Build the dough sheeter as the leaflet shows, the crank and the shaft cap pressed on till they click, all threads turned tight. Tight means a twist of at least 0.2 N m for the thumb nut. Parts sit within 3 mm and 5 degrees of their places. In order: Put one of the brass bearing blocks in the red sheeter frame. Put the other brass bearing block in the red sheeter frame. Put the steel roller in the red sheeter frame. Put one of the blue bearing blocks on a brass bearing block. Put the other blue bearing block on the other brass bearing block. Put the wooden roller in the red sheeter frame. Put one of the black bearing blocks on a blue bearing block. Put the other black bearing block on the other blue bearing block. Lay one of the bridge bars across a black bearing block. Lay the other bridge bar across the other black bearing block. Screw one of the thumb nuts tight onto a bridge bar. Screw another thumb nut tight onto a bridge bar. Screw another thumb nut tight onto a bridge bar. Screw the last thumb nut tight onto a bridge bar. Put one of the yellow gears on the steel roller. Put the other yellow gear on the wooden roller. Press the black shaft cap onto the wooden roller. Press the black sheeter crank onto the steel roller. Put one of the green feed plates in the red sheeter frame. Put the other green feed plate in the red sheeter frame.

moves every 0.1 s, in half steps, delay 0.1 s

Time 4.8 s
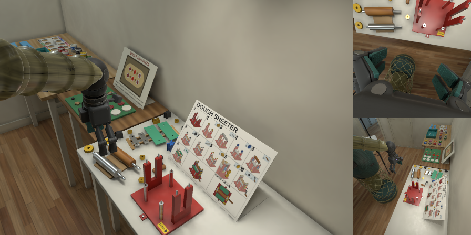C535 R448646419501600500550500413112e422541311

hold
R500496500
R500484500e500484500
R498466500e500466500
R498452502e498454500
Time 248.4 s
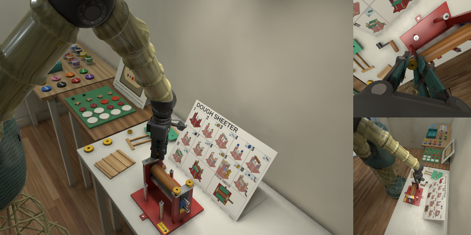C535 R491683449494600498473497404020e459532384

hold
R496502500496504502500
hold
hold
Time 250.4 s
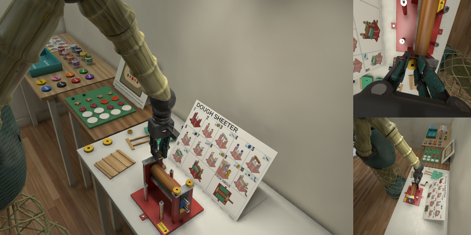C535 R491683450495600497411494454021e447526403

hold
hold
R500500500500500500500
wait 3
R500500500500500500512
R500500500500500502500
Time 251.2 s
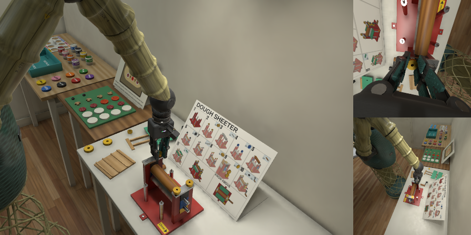C535 R491683450496600498411495454021e447526403

R498500500498502504500
R496502500498502504500
hold
R498498500
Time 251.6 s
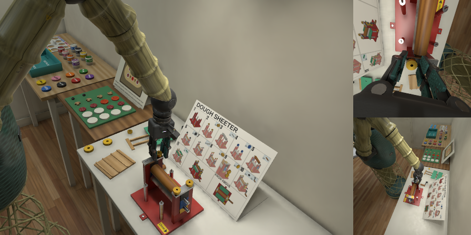C535 R490684449494600497411493455033e447526403

hold
R500488500
R502476502
R495466516
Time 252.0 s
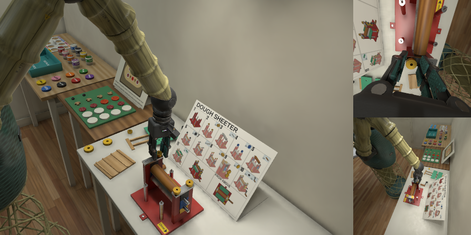C535 R490682449493600497411493455033e447526403

R486462535500498500500
R475476561500482500500
R466498580502456500504e505512524
R462518584504434502500
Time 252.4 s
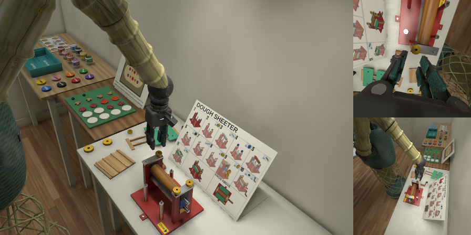C535 R487676459494600496416493446033e442523405

R466524574506424502504
R466528568508418502500
R466528568508414500500e544540506
R468528566508414500500
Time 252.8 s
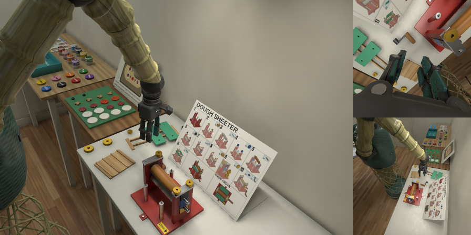C535 R479681475495600496459495409040e448529409

R469530564508416502504
R466530566506414502500
R466528568506414500500e539550522
R466528566506416500503e537552522
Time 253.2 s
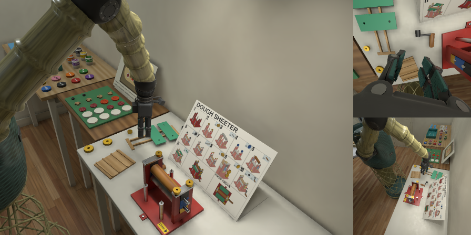C535 R472688489496600497522498403044e457539413

R468530566506416500505e535554526
R469530564506416500500e532556530
R468528566506416498500e530558532
R466528566504414498500e526560533
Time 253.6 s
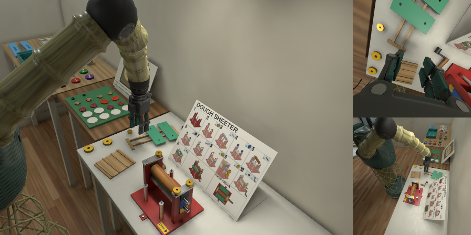C535 R466694504497600498576501435049e464550418

R468528566504416498505e524562535
R468530566504416500500
R469530564504416500500
R464538568504418498500
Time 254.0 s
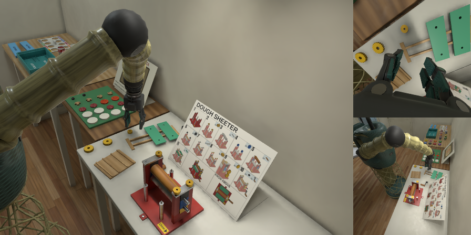C535 R459700518498600499600501492054e470564426

R462546574504426498500e503572558
R464556570502448500500e499574560
R475564553502476500500e493562554
R484558533502492498503e492546542
